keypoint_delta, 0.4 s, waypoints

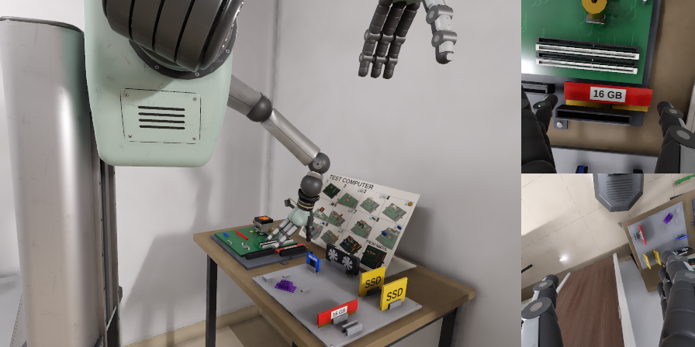R 204 -92 469, 0 100 0, -20 0 98, 126, tips 0 -75 145, 23 74 147, 0 74 147, -23 74 147. L 144 442 1083, -17 96 21, 84 3 54, 126, tips 0 74 145, 23 -102 130, 0 -73 146, -23 -102 129. Base. Camera 482, 1 18 98, 100 -5 0

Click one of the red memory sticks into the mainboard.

R499500501 L474509539539508440538510442t500501500i500499499m500499500r500499499 B500500500
